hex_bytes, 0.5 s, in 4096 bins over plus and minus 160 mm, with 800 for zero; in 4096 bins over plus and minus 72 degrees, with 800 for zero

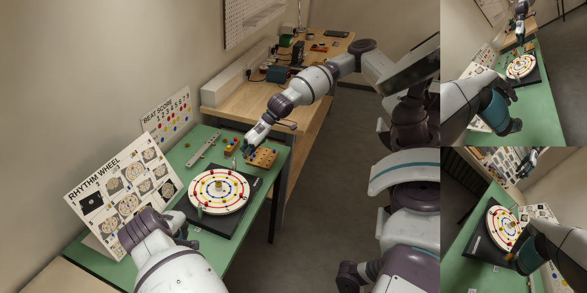R 93 788 1001, -30 94 18, -71 -9 -70, 1, tips 21 43 153, 24 72 155, 9 55 80. L -145 708 482, -1 100 0, -5 0 -100, 42, tips 22 -27 153, 34 -89 154, 9 -89 154. Base. Camera 923, -2 60 80, 100 4 0

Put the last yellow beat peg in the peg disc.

776D8988679581A6D4FFF800800800800800800800800800800800800800800800A51800800800800800800800800800800800800
